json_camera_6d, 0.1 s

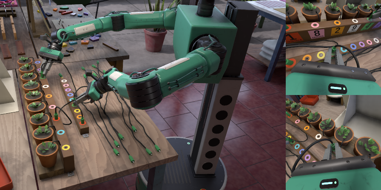R -490 -112 1401, -32 91 -26, -93 -26 25, 12. L -297 26 1292, -83 47 30, 0 -54 84, 13. Camera 803, 8 -84 -54
{"right": {"position": [-0.490, -0.112, 1.401], "rotation": [-0.158, -0.319, -0.935, -0.934, -0.259, 0.247], "gripper": 0.012}, "left": {"position": [-0.297, 0.026, 1.292], "rotation": [-0.557, -0.700, -0.446, -0.001, -0.537, 0.844], "gripper": 0.013}}

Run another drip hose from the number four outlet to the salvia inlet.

{"right": {"position": [-0.490, -0.099, 1.409], "rotation": [-0.174, -0.300, -0.938, -0.935, -0.249, 0.253], "gripper": 0.000}, "left": {"position": [-0.298, 0.038, 1.301], "rotation": [-0.583, -0.686, -0.435, 0.008, -0.540, 0.842], "gripper": 0.000}}
